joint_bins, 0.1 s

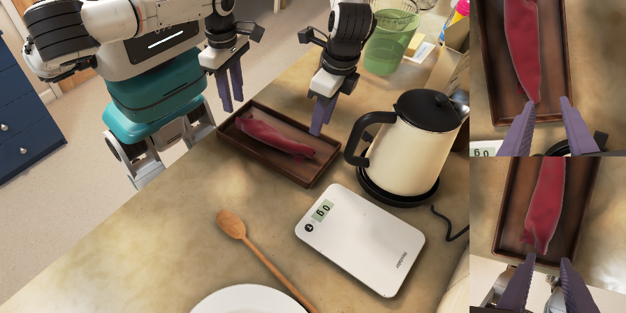R joints 124 4 -98 106 -64 76 82, 322 59 101, 9 3 -100, 26 -97 -1, 36. L joints 114 26 -108 75 116 -91 58, 521 154 99, -7 -2 -100, -22 98 0, 36. Torso joints 335. Base. Camera 836 -350 672, -51 39 -77, 66 75 -5

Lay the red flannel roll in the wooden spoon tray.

132 141 131 139 131 131 127 73 133 139 128 135 125 125 117 72 128 128 128 128
